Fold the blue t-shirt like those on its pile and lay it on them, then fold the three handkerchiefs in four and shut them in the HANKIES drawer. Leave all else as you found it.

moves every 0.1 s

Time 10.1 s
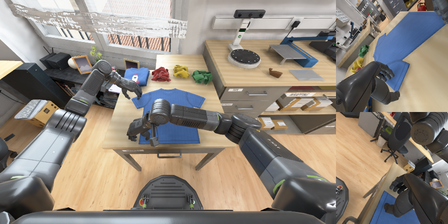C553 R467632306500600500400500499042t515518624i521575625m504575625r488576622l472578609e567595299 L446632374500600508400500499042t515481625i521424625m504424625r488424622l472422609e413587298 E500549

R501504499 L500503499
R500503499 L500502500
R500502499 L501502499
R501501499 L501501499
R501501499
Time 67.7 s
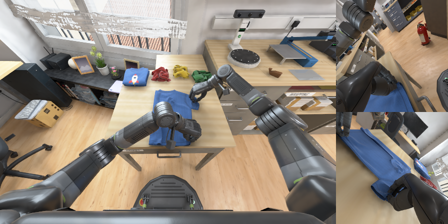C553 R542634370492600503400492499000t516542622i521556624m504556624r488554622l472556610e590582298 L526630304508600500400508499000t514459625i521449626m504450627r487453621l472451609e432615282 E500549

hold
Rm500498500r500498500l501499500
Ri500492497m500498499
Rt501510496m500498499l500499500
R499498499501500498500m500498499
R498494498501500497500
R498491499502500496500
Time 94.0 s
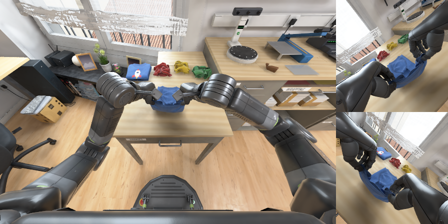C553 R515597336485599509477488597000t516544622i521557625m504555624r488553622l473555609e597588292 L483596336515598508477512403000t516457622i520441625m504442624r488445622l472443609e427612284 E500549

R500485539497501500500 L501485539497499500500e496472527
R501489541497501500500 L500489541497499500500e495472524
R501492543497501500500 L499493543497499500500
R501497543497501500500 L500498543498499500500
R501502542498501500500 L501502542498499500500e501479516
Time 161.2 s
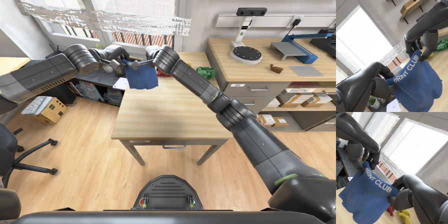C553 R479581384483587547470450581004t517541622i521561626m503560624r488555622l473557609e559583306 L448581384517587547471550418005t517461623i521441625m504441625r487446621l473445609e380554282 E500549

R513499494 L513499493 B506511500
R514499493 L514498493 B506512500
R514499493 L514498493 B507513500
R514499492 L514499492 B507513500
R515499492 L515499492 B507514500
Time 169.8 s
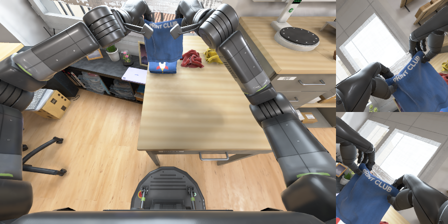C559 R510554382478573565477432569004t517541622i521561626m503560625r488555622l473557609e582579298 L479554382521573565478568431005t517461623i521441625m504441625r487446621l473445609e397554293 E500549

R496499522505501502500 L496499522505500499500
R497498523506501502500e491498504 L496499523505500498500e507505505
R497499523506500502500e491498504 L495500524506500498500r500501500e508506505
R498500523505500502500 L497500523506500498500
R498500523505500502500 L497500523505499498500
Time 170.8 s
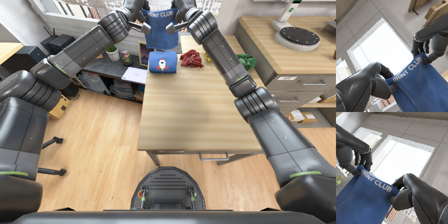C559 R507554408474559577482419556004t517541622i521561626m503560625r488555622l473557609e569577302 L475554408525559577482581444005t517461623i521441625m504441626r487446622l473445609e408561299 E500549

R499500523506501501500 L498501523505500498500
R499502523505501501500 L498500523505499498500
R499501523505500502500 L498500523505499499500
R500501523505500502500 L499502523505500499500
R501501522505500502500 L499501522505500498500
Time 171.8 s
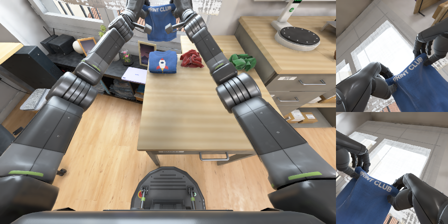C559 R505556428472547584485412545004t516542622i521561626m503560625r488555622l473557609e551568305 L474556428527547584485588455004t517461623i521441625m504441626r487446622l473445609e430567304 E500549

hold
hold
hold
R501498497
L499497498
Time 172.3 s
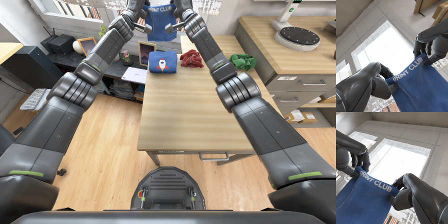C559 R505556428472547584485412545004t516542622i521561626m503560625r488555622l473557609e551568305 L474556428527547584486588455004t517461623i521441625m504441626r487446622l473445609e430567304 E500549

hold
hold
hold
hold
hold
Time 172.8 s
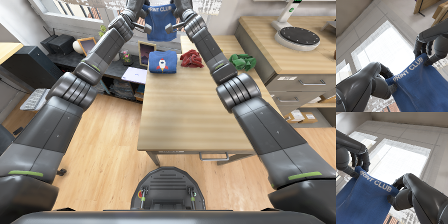C559 R505556428472547584485412545004t516542622i521561626m503560625r488555622l473557609e551568305 L474556428527547584485588455004t517461623i521441625m504441626r487446622l473445609e430567304 E500549

hold
hold
hold
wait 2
R501502498 L501502498
R501506498 L501506498
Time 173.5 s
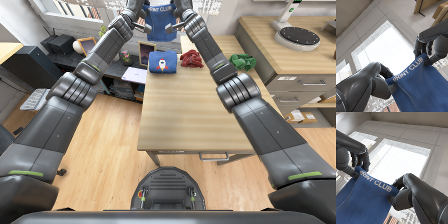C559 R506556428472547584485412545004t516542622i521561626m503560625r488555622l473557609e551568305 L474556428527547584486588455004t517461623i521441625m504441626r487446622l473445609e430567304 E500549

R502510498 L501511498
R502512497 L501512498
R502513497 L502513498
R502514497 L501514497
R501513497 L501514496
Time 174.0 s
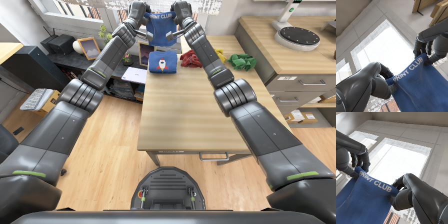C559 R506563428472547584485412545004t516542622i521561626m503560625r488555622l473557609e550572304 L475563428527547584485588455004t517461623i521441625m504441626r487446622l473445609e432573303 E500549

R501514495 L500513495499500500500
R500512493499500500500 L500511494
R501511491 L499511492499500501500
R501510489499500500500 L500511490499500501500
R501511488499500499500 L500510488
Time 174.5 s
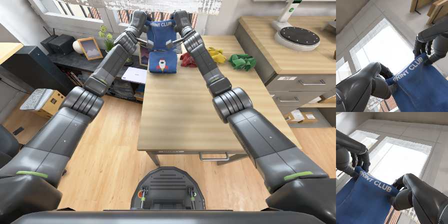C559 R506570425472549583485413546004t516542622i521561626m503560625r488555622l473557609e552580302 L475571425527549583485587454004t517461623i521441625m504441626r487446622l473445609e430578301 E500549

R501510488499500499500 L500510488499500500500
R501510489 L500510489498499500500
R501510489499500500500 L501510489
R501511489498500500500 L500510489498500501500
R500510488 L500510489
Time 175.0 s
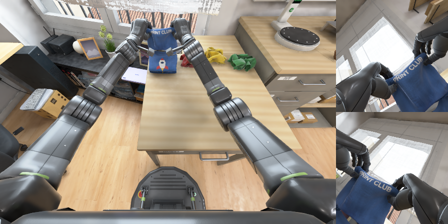C559 R506576420473551582484414548004t516542622i521561626m503560625r488555622l473557609e555588298 L475577419526551582484586451004t516461623i521441625m504441626r487446622l473445609e426584298 E500549

R500509488499500499500 L500509488e491506495
R501509488499500499500 L500510488499500500500e491506494
R501508488499500500500 L500508488498500500500e493506494
R501509487498500500500 L501508487e494508494
R501508487 L501507487499500501500e494507494
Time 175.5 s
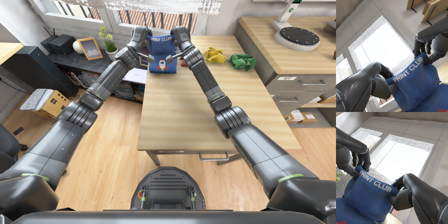C559 R506582414473553580484415551004t516541622i521561626m503560625r488555622l473557609e557595294 L475582414526553581484585449004t516461623i521441625m504441626r487446622l473445609e421588294 E500549

R500507489 L500507489499500501500e495506495
R500504492499500500500 L500504492
R500501495
L500499498
hold
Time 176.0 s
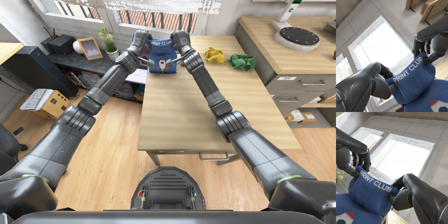C559 R506585411474554580483416552004t516541622i521561626m503560625r488555622l473557609e558598292 L475585410525554580484584448004t516461623i521441625m504441626r487446622l473445609e419591292 E500549

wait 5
R500499500
hold
hold
R501498498
R501499498 L501499499
R501500499e501494500 L501500499e504497499
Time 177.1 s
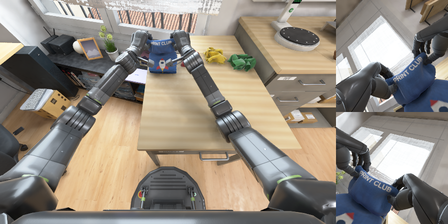C559 R506585411474554580483416552004t516541622i521561626m503560625r488555622l473557609e558598292 L475585410525554580483584448004t516461623i521441625m504441626r487446622l473445609e419591292 E500549

Re498489498 Le508495497
R501499499e494485495 Le512493494
Re490483493 L500501498499500500500e516492493
Re487480493 Le519490492
Re485478493 L500500499e522489492
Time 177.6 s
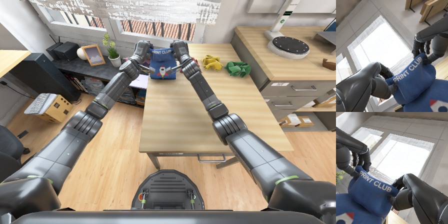C556 R506593416473554580483416552004t516541622i521561626m503560625r488555622l473557609e555599294 L475594415526555580483584448004t516461623i521441625m504441626r487446622l473445609e425595294 E500549

R501500499e485477493 Le523488492
Re485475495 L500499499e524486493
R501499498e486476496 Le522486494
R501498498e488479497 Le519487495
Re491482499 L500498499e515489497
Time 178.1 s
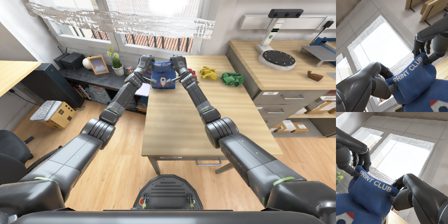C554 R506605422473554580483416552004t516541622i521561626m503560625r488555622l473557609e548599297 L475605421526555580483584448004t516461623i521441625m504441626r487446622l473445609e435600296 E500549

R500498499 Le510492499
hold
hold
hold
hold
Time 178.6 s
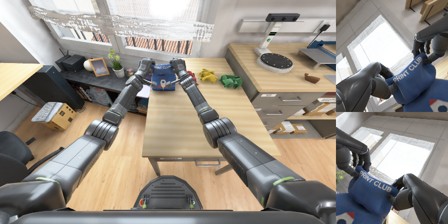C553 R506607423474555580483416552004t516541622i521561626m503560625r488555622l473557609e547598298 L475608422526555580483584448004t516461623i521441625m504441626r487446622l473445609e437600296 E500549

hold
L500497498
R501499498 L500498497
R501501495 L500501495
R501503492500500499500 L501504493
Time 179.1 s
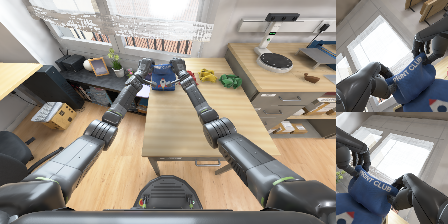C553 R506608422474554580483416552004t516541622i521561626m503560625r488555622l473557609e547599297 L475608421526555580483584448004t516461623i521441625m504441626r487446622l473445609e437601296 E500549

R502506490499500499500 L501506491499500501500
R502508489 L501507489
R501509488499500500500 L500508488499500500500
R501508488499500499500 L501509488498500500500
R502508488498500499500 L500507488
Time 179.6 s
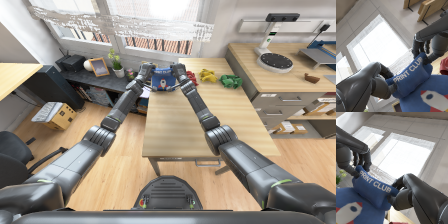C553 R507612417475556579482417554004t516541622i521561626m503560625r488555622l473557609e550605293 L475613416525557578483582446005t516461623i521441625m504441626r487446622l473445609e433605292 E500549

R502508488 L501508488499500501500
R501509487499500500500 L501508488499500501500
R500508487499500499500 L500507488498500501500
R500508488498500499500 L500507488
R501507488497500499500 L500507488498500500500
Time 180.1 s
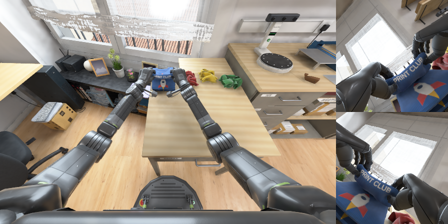C553 R507618411475559577481419556004t516541622i521561626m503560625r488555622l473557609e553611288 L475617411524559577482581444005t516461623i521441625m504441626r487446622l473445609e429609288 E500549

R501507487 L500508487497500501500
R501507487498499500500 L501507488497500501500
R500508487497500499500 L500508488498500501500
R501507488497500499500 L500507488498500501500
R500505490 L500505490498500501500
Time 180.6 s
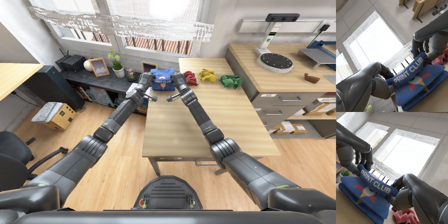C553 R507622405476563574480423560004t516541622i521561626m503560624r488555622l473557609e556615284 L475622405523563574481578440005t516461623i521441625m504441626r487446622l473445609e424611284 E500549

R501503493499500500500 L500503493
L501501496
hold
R500499499
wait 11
Ri499488496
hold
hold
hold
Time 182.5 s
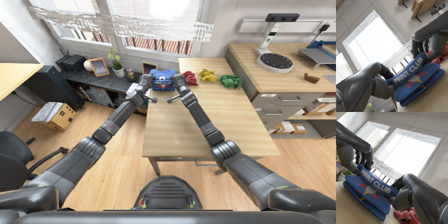C553 R507623403476564573480423561004t516541622i521561626m503559624r488555622l473557609e556616282 L475623403523564574480577439005t516461623i521441625m504441626r487446622l473445609e423611284 E500549

R501499498 L500499497
R501500496501500500500 L500500496501500499500
R502501495502500500500 L500501495
R501501495502500501500 L501501496502500500500
R501500495502500501500 L501501496502500500500
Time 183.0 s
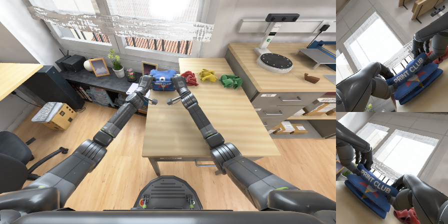C553 R507624402476562575480422559004t516541622i521561626m503559624r488555622l473557609e556617281 L476624401524562575481578441005t516461623i521441625m504441626r487446622l473445609e424613282 E500549

R501499496 L501501496
R501497497t500508497i499491497m501497499r500501500l500501500 L501496497t500490497i500508498m500504498r500499500l499498500
R500495499t499498500i499496498m501500500r500505500l500505500 L501494498t499500500i500502499m500500499r500495500l499494500
R499494499t499489502i500502500m500504501r500509500l500506500 L501494499t499508501i500496500m500495499r500492499l499491500
Rt499490502i500501500m500503501r500507500l500507500 L501495500t499506501i500498500m500498500r500493500l500493500
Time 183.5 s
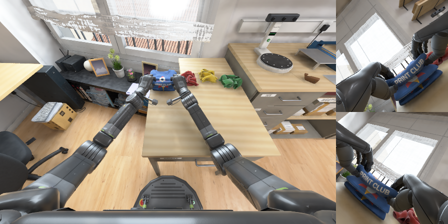C553 R507623401476562575480421558012t516535624i521562625m504561625r488561622l473562609e556618280 L476623401524562575481579441012t516466624i521439625m504438625r488440621l472438609e424614281 E500549

R500496500t499487501i500506500m500507500r500508500l500508500 L501495500t499511501i500493500m500493500r500491500l500492500
R500496500t499495501i500502500m500502500r500502500l500504500 Lt499506500i500496500m500497500r500496500l501496500
R501496499t500491500i500506500m500506500r500506500l500506500 L500496499t499509500i500493500m500494500r500493500l500493500
R501497498t500494500i500502500m500502500r500502500l500503500 L500496499t500503500i500498500m500498500r500498500l500498500
R501497498t500492500i500506500m500506500r500506500l500506500 L500496498t500506500i500495500m500495500r500494500l500494500
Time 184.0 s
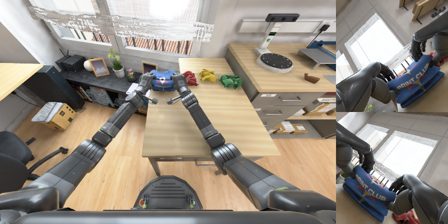C553 R507621401476562575480421558028t515525624i521568625m504568625r488568622l472570609e557618280 L476621401524562575481579441029t515476624i521432625m504432625r487432622l472430609e423613281 E500549

R501497496t500496500i500502500m500502500r500502500l500503500 L500496496t500502500i500498500m500497500r500497500l500497500
R502497493t500493500i500505500m500505500r500505500l500505500 L499497493t500504500i500495500m500495500r500494500l500494500
R502497490m500503500 L499497490t500501500i500497500m500497500r500497500l500497500
R503497488t500494500i500504500m500504500r500504500l500504500 L498497488t500503500i500496500m500497500r500496500l500496500
R503498486t500495500 L497497486m500498500r500498500
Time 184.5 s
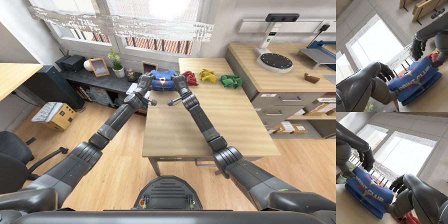C553 R508621397476562575480421558041t515517624i521574625m504574625r488574622l472576609e559619278 L475620397524562575481579441038t514480624i521426625m504427625r487426622l472424609e420614279 E500549

R504497483t500500501 L496498483
R505496481t500502500 L496497481
R506494478t500503500 L495495478
R505493478 L495493478
R504495486 L497495485
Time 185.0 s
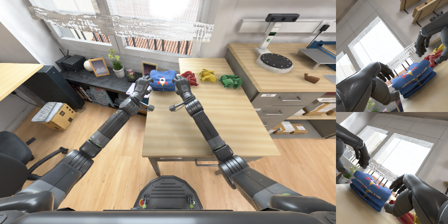C553 R511619387476562575480421558041t515519624i521574625m504574625r488575622l472577609e564624270 L473618387524562575481579441040t514481624i521425625m504426625r487425622l472423609e413616272 E500549

R501498494
hold
hold
hold
hold
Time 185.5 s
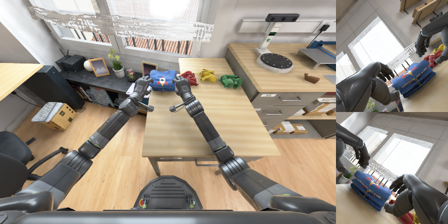C553 R511618386476562575480421558041t515519624i521574625m504574625r488575622l472577609e564624269 L473618386524562575481579441040t514481624i521425625m504426625r487425622l472423609e412616272 E500549

R507493495497500499500 L494494495498500501500
R514488490494500498500 L488490490494501502500
R520482485490500497500 L482484485490502503500
R523479481487500496500 L479483481488503504500
R526477479486500495500 L477482479487503505500
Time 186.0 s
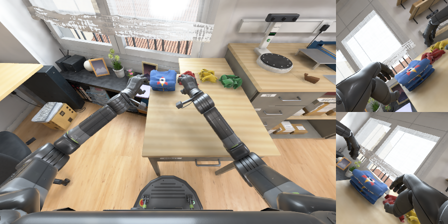C553 R520612379480574564477432570041t515519624i521574625m504574625r488575622l472577609e578620272 L464613379522573565476568431040t514481624i521425625m504426625r487425622l472423609e396603274 E500549

R527478479485501495500e538476510 L476482479487503505500
R527479479485501496500 L477481478488504504500
R527479479485502496500 L477481478489504504500
R527479479486502496500 L478481478489504505500
R527479480486502496500 L479480478489504504500
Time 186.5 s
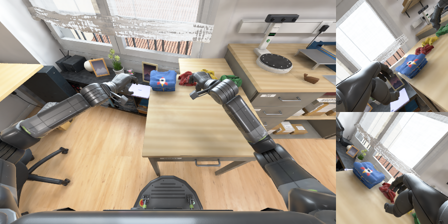C553 R534602368487589543475455586041t515519624i521574625m504574625r488575622l472577609e594608276 L452604368519586547466550421040t514481624i521425625m504426625r487425622l472423609e379581272 E500549

R523483483488502496500 L483484481491503503500
R518487487491501497500 L488488486493502503500
R509493493 L494493492496502502500
hold
hold
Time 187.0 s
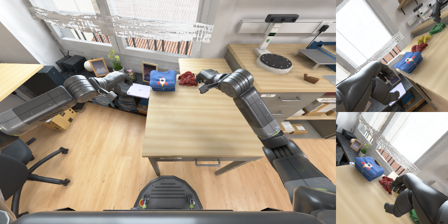C553 R540598363491594534475465590041t515519624i521574625m504574625r488575622l472577609e599603278 L447601363517590539462543418040t514481624i521425625m504426625r487425622l472423609e373571269 E500549

R501498499500501500500
R501498499
R500498499500500500500
R500499499
hold
R501500500
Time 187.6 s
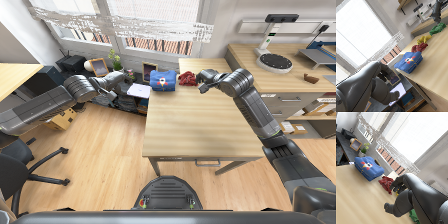C553 R540598363491594534475465590041t515519624i521574625m504574625r488575622l472577609e599603279 L447601363518590539462543418040t514481624i521425625m504426625r487425622l472423609e374571269 E500549

L501499500
R500500499
hold
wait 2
Lt505498501i500496500m500499500
Lt528485498i501480499m500487503r500495501
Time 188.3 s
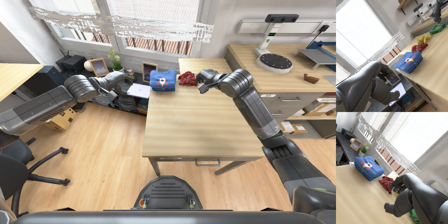C553 R540598363491594534475465590041t515519624i521574625m504574625r488575622l472577609e599603279 L447601363518590539462543418041t517480625i521423625m504425625r487425622l472423609e374571269 E500549

Lt549463486i503459493m500465502r499484501l497492499
Lt549444469i505443478m500442491r497450492l493478494
Lt523435456m501440479r496445484l490463484
Lt496446460i502475483m501461480r496451476l492466480
Lt484468476i501491492l495477483
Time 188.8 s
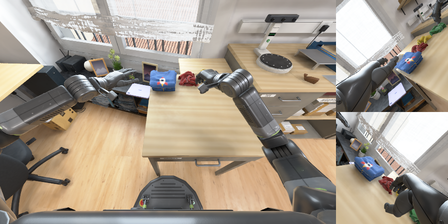C553 R540598363491594534475465590041t515519624i521574625m504574625r488575622l472577609e599603279 L447601363518590539462543418030t566403578i526362603m505355610r483362605l462385593e374571269 E500549

Lt488487491i501493492m500491491r499489489
Lt493496499r500496495l498495495
Rt505502501i500504500m500501500 Lm500495495r500498498
Rt528515499i501522499m500513503r500505501l500501500 Lm500498498
Rt548537486i503543492m500538501r498525501l497508499
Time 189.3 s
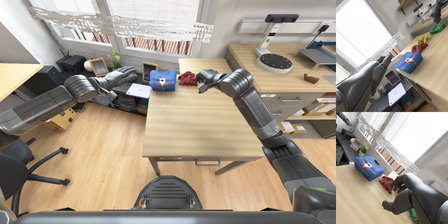C553 R540598363491594534475465590044t531525625i521587626m504581627r488577622l472577609e599603279 L447601363518590539462543418029t556396574i527357597m505347602r482355597l460377585e374571269 E500549

Rt548556469i505559476m500560490r497545494l493521495
Rt523565456i504544476m500559479r496557480l490535485 Lt501501500
Rt497553460i503523483m501536481r496544477l491535479
Rt486532476i501507493m501515489l495523484 Lt499500500
Ri501506494m500508492r499509492 Lt499500500
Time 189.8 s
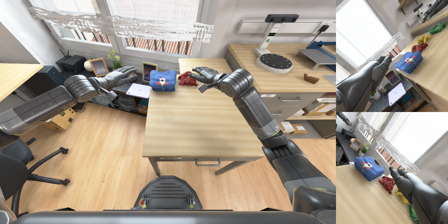C553 R540598363491594534475465590027t561601575i526639601m505647608r482641601l461620589e599603279 L447601363518590539462543418029t556396574i527357597m505347602r482355598l460377585e374571269 E500549

Rt493504499m500506494r500504495l499505495
R497500502t496501501m500505495r500503497 L504500502
R490501507501499500500t497501501m500503497 L509501508500499500500
R481504514t499501499l500501498 L517504515
R473508520502498501500 L522506521500498500500
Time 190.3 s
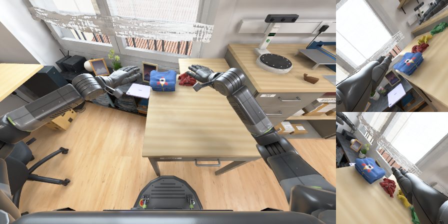C553 R534600368491594534474465590029t556604575i527644597m504653602r482645597l460623586e595603281 L452602368517591539463542417029t555396574i527357597m505347602r482355598l460377585e377574273 E500549

R470512522503498501500t501500499l500500499 L526510524501498500500e523513526
R470515522503498501500t501500500 L526513524501497500500
R472517521503498501500t500500501 L525515522
R473520520503498501500t499500500 L524518521501498500500
R474524519503498501500 L523521520501497500500
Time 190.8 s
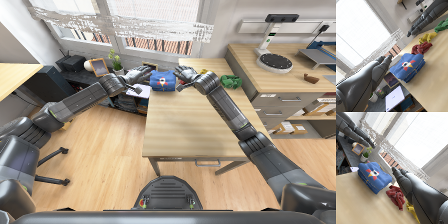C553 R519609380488592538471460587029t555604574i527644597m504653602r482645597l460623585e582606287 L465611380516590540466543416029t555396574i527357597m505347602r482355598l460377585e390581286 E500549

R476526519504497501500 L522524519501497500500
R479529518504497501500 L519525517501498500500
R481531516503498501500 L517528515501498500500
R485530513502499501500 L514526513
R490526509 L510522508
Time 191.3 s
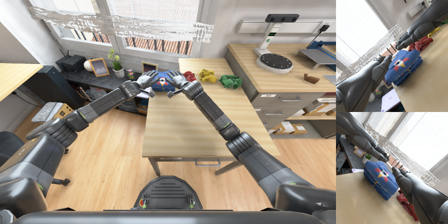C553 R508625389485590541468456584030t555604574i527644597m504653602r482645597l460623585e571609288 L474625389514590541469543415029t555396574i527357597m505347602r482355598l460377585e404590291 E500549

R495518505 L505515504
R499510502 L502509501
R500505501 L501505501
R500505501 L501505501e502500501
R501506501 L500506502e502500501
